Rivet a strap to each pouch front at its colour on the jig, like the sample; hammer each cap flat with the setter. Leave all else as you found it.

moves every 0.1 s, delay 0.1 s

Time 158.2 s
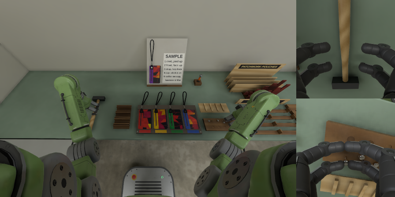C554 R631668326500600501403500475000t518493630i518505630m482511631r482489631e578622272 L411659338499600499400499504045t518531631i518469631m482470630r482531630e440623273 E500554

R465481503
R454492505
R449498506e475501490
R448500506
R448501505
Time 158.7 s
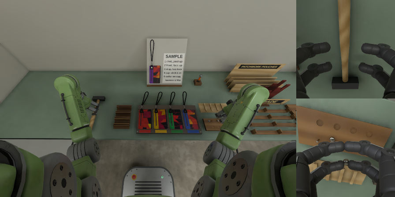C554 R612661329501600501403501475000t518493630i518505630m482511631r482489631e569621268 L411659338499600499400499503045t518531631i518469631m482470630r482531630e440623273 E500554

R449501505
R449500506
R448500506t500501499
R448500505
R449500505i500498498
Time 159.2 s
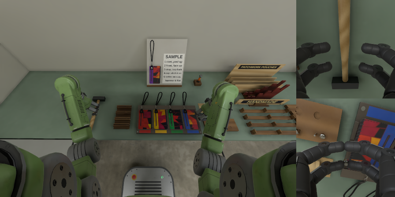C554 R583661332501600501403501475000t518492630i518505630m482511631r482489631e558624263 L411660338499600499400499503045t518531631i518469631m482470630r482531630e440623273 E500554

R450500505i500498499
R450500506
R449500506
R449500506
R449500505
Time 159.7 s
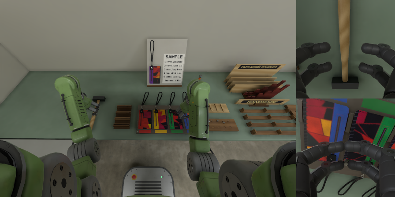C554 R555661335501600500403501475000t518492630i518505630m482511631r482489631e552626263 L411660338499600499400499504045t518531631i518469631m482470630r482531630e440623273 E500554

R449500505500500501500
R450499506
R450499506
R450500506
R449500506
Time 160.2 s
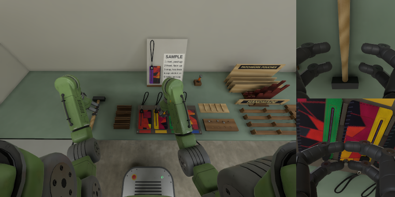C554 R527662339501600500403501475000t518492630i518505630m482511631r482489631e545626269 L411660338499600499400499504045t518531631i518469631m482470630r482531630e441623273 E500554

R449499506
R450499506
R454501505
R459503504
R474508503
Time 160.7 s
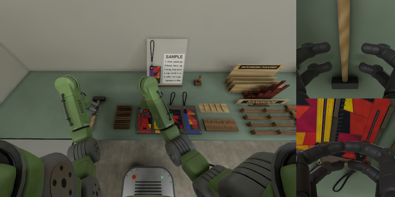C554 R499662342501600500403501475000t518492630i518505630m482511631r482489631e533626278 L411660338499600499400500504045t518531631i518469631m482470630r482531630e441623272 E500554

R489513502
R498510500
hold
hold
hold
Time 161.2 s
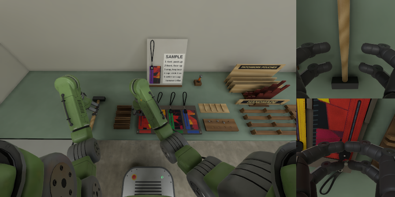C554 R491667343500600500403500475000t518492630i518505630m482511631r482489631e530628280 L412660338500600499400500504045t518531631i518469631m482470630r482531630e441623272 E500554

hold
hold
hold
R503499500t500502500i500497499
hold
Rt500502499
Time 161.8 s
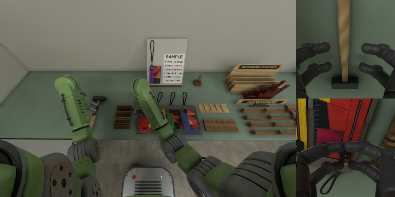C554 R492667343500600500403500475000t518492630i518505630m482511631r482489631e530628280 L411660338500600499400500504045t518531631i518469631m482470630r482531630e441623272 E500554

Ri500497498
hold
R501500499t500501499
R501505499
R501512500
R501514501
R501512501
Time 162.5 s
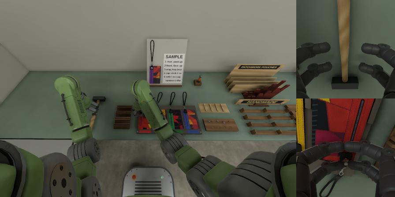C554 R492671343500600500403500475000t518492630i518505630m482511631r482489631e530630280 L411660338500600499400500504045t518531631i518469631m482470630r482531630e441623272 E500554

R500506500
hold
Ri500498499
R501502498
R501501498
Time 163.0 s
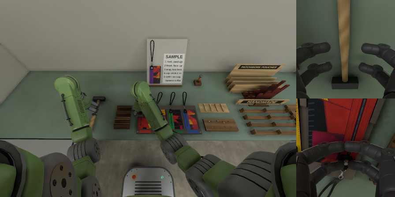C554 R492673344500600501403500475000t518492630i518505630m482511631r482489631e530631280 L411660338500600499400500504045t518531631i518469631m482470630r482531630e441623273 E500554

R501498498
R501494498
R501494499
R501496499
hold
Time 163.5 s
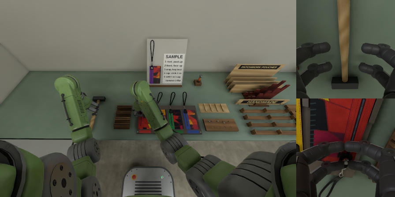C554 R492671343500600500403500475000t518492630i518505630m482511631r482489631e530630280 L411660338500600499400500504045t518531631i518469631m482470630r482531630e441623272 E500554

hold
hold
R501504500
R501507500t500501499
R501505500
hold
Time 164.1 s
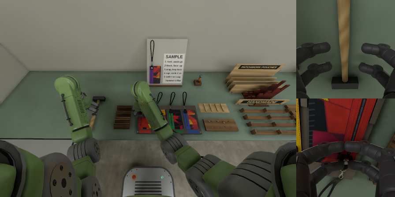C554 R492672344500600500403500475000t518492630i518505630m482511631r482489631e530631280 L411660338500600499400500504045t518531631i518469631m482470630r482531630e441623272 E500554

hold
hold
hold
R501497498
R501493498
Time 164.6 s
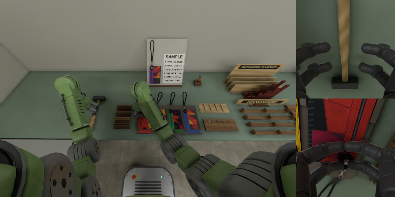C554 R492673344500600501403500475000t518492630i518505630m482511631r482489631e530631280 L411660338500600499400500504045t518531631i518469631m482470630r482531630e441623273 E500554

R501494499
hold
hold
R501501500
R501503501
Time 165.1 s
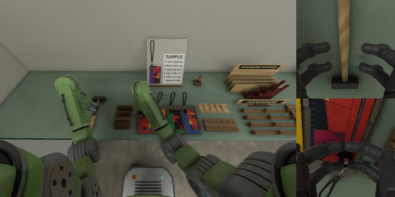C554 R492671344500600500403500475000t518492630i518505630m482511631r482489631e530630280 L411660338500600499400500504045t518531631i518469631m482470630r482531630e441623272 E500554

R501504501
R501504500
hold
hold
hold
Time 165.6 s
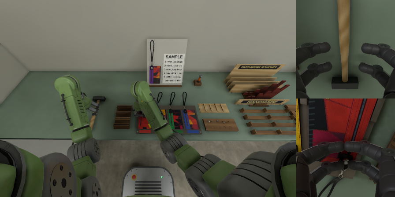C554 R492672344500600501403500475000t518492630i518505630m482511631r482489631e530630280 L411660338500600499400500504045t518531631i518469631m482470630r482531630e441623273 E500554

hold
R501497499
R501493499
hold
R501497499
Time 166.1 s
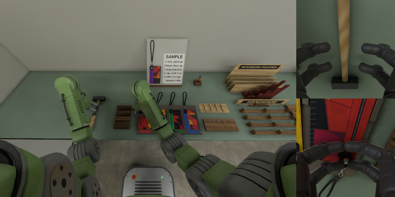C554 R492671344500600501403500475000t518492630i518505630m482511631r482489631e530630280 L411660338500600499400500504045t518531631i518469631m482470630r482531630e441623272 E500554

hold
hold
hold
R501502499
R501504499
R501505499
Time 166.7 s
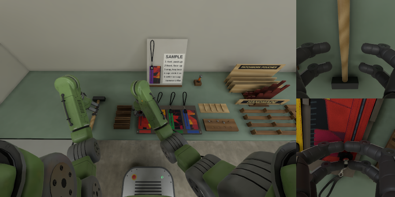C554 R492672344500600500403500475000t518492630i518505630m482511631r482489631e530630280 L411660338500600499400500504045t518531631i518469631m482470630r482531630e441623272 E500554

R501504499
hold
hold
hold
hold
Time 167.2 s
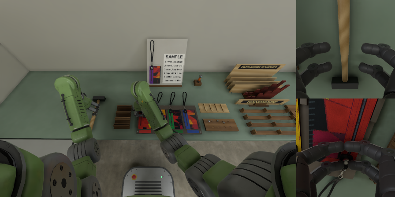C554 R492673344500600501403500475000t518492630i518505630m482511631r482489631e530631280 L411660338500600499400500504045t518531631i518469631m482470630r482531630e441623273 E500554

hold
R501497499
R501493499
R501494499t500502499
hold
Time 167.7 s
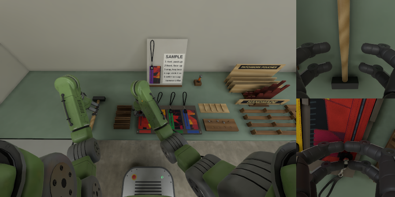C554 R492671344500600501403500475000t518492630i518505630m482511631r482489631e530630280 L411660338500600499400500504045t518531631i518469631m482470630r482531630e441623272 E500554

hold
R500501498
R499503498
R499504499
R501504499
hold
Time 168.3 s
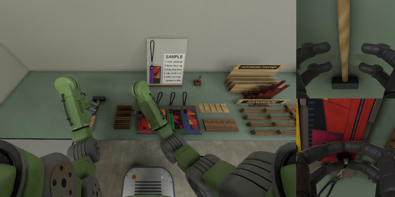C554 R491672344500600500403500475000t518492630i518505630m482511631r482489631e530630280 L411660338500600499400500504045t518531631i518469631m482470630r482531630e441623273 E500554

R501503499
hold
hold
R501497499
R501493499
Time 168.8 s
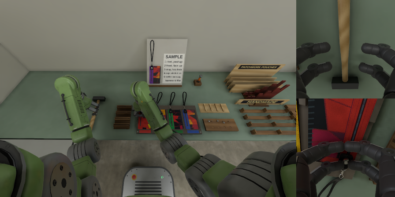C554 R491673344500600501403500475000t518492630i518505630m482511631r482489631e530630280 L411660338500600499400500504045t518531631i518469631m482470630r482531630e441623273 E500554

hold
R501497499
hold
hold
hold
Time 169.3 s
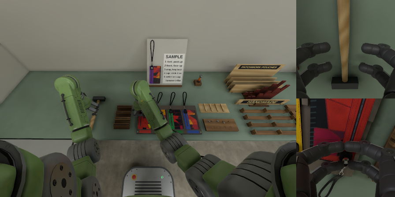C554 R492671344500600500403500475000t518492630i518505630m482511631r482489631e530630280 L411660338500600499400500504045t518531631i518469631m482470630r482531630e441623272 E500554

R501503499t500501499
R502506499
R502504499
hold
hold
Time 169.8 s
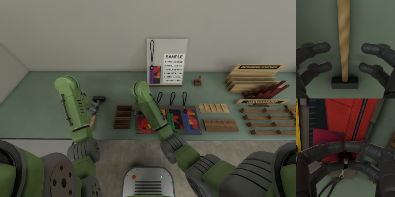C554 R492672344500600500403500475000t518492630i518505630m482511631r482489631e530630280 L411660338500600499400500504045t518531631i518469631m482470630r482531630e441623272 E500554

hold
hold
Rt500499500i500501499m500498498r500502498
Rt500495501i500507500m500502499r500498499
Rt500492500i500510500m500504499r500496499
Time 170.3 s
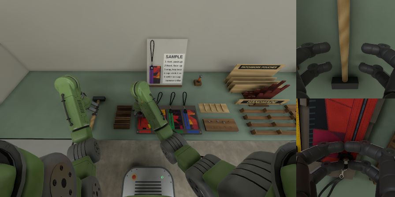C554 R492672344500600500403500475000t518491630i518506630m482511631r482489631e530631280 L411660338500600499400500504045t518531631i518469631m482470630r482531630e441623272 E500554

Rt500493501i500509501m500505500r500495500
hold
Rt500499500
Rt500501500
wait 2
R501496499495500499500
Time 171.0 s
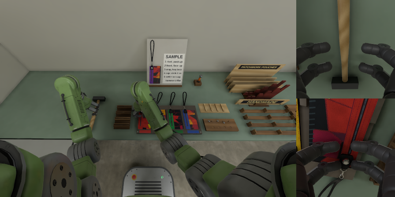C554 R492673344500600500403500475015t518485631i518516631m482516631r482484631e530631280 L411660338500600499400500504045t518531631i518469631m482470630r482531630e441623272 E500554

R501492499492500498500t500503500i500497500m500497500r500503500
R500493499494500499500t500505500i500495500m500495500r500505500
Rt500505500i500495500m500495500r500505500
Rt500504500i500495500m500495500r500505500
Rt500503500i500495500m500495500r500505500
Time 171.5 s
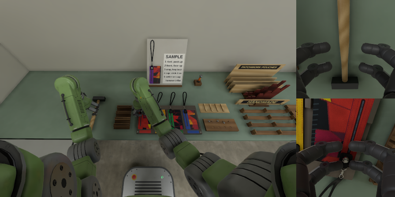C554 R492671343502600492403500475007t518489631i518512631m482512631r482488631e529627283 L412660338500600499400500504045t518531631i518469631m482470630r482531630e441623272 E500554

Rt500503500i500495500m500495500r500505500
Rt500504500i500495500m500495500r500505500
Rt500500499i500499499m500499499r500501499
Rt500505496i500490494m500491494r500509494
R502503499t500503498i500495497m500495497r500505497
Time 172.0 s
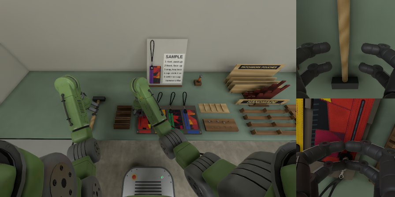C554 R492671343502600492403500475000t518493631i518506631m482507631r482493631e529627284 L411660338500600499400500504045t518531631i518469631m482470630r482531630e441623272 E500554

R502507498t500505497i500492496m500492496r500508496
R502510498t500502499i500497499m500497499r500503499
R502513497
R503516496t500501499i500498498r500503500
R503519496i500498498m500498501r500503501
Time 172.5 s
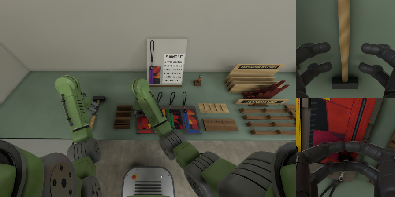C554 R492673344501600494403500475000t518493630i518505631m482506628r482494628e529628284 L411660339500600499400500504045t518531631i518469631m482470630r482531630e441624273 E500554

R504521495r500503502
R504523495
hold
R504520495
R503511496
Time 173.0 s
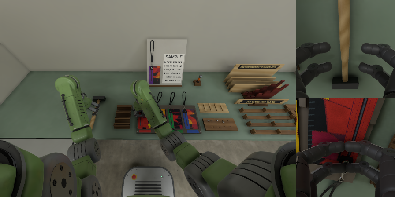C554 R491674345500600496403499475000t518493630i518506630m482507624r482493624e529630284 L411659339499600499400500504045t518531631i518469631m482470630r482531630e440624274 E500554

R502501497
R501492498t500498499i500501499m500500504r500500504
R501485499t500493500i500508500m500506503r500493503
R501483499t500490502i500512501m500510502r500489502
R501486498t500492501m500509501r500490501
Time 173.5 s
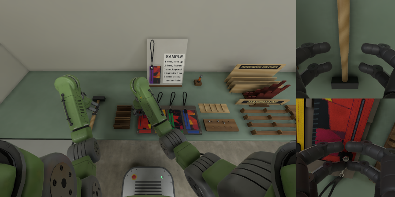C554 R492669343502600492403500475005t518488630i518509630m482510630r482491630e529627283 L412660338500600499400500504045t518531631i518469631m482470630r482531630e441623272 E500554

R501492498
Ri500502500r500498500
hold
Rt500501500
R501498499t500501500
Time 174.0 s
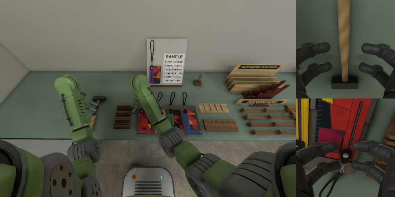C554 R492666343502600492403500475019t518482631i518517631m482517631r482483631e528625284 L411660338500600499400500503045t518531631i518469631m482470630r482531630e441623272 E500554

R501489498
R503480498
R514475497500499500500
R528476495500497500500
R542486493501495500500
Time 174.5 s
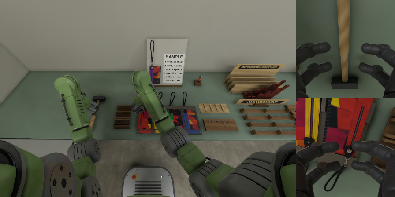C554 R496658343502600492403500474018t518483631i518517631m482517631r482483631e530619283 L412660338500600499400500504045t518531631i518469631m482470630r482531630e441623272 E500554

R551497492501495500500
R554502492500494500500
R554503492500494500500
R553503492501494500500
R553503492501494500500
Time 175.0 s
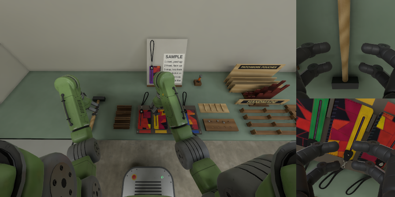C554 R523657339501600494407499464018t518483631i518517631m482517631r482483631e542617273 L411660338500600499400500504045t518531631i518469631m482470630r482531630e440623273 E500554

R554503492501494500500
R554503491501495500500
R554503491501495499500
R554503492501494499500
R554503492500494500500
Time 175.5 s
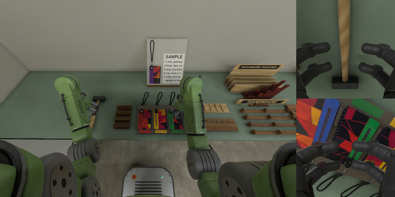C554 R552658335501600496411499454018t518483631i518517631m482517631r482483631e551618264 L411660338500600499400500504045t518531631i518469631m482470630r482531630e440623273 E500554

R554503492501494500500
R554503492501494499500
R553503492501494499500
R553502492501495499500
R553503492501495500500
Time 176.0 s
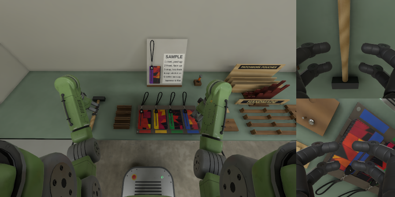C554 R581660331500600498417499445018t518483631i518517631m482517631r482483631e557618262 L411660338500600499400500504045t518531631i518469631m482470630r482531630e440623273 E500554

R554502492501494500500
R554502492501494499500
R553502492501494499500
R552503492501495499500
R548505492501495499500
